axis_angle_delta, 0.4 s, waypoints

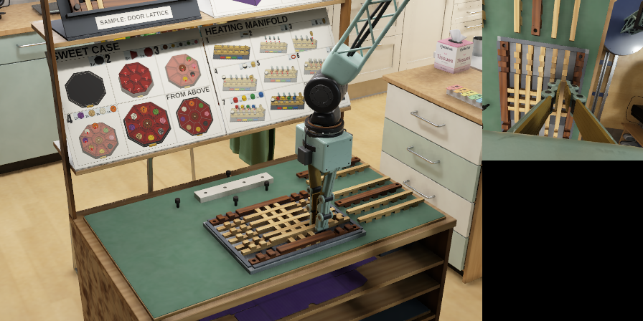R 543 439 59, 0 0 -100, -100 0 0, 11. Base. Camera -620 1306 950, 78 -43 -45, -49 -87 0

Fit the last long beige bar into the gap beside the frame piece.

position: 0.0 0.0 -0.7; rotation: 0.79 -0.61 -0.07 0.2; gripper: 0.0
base: 0.0 0.0 0.0
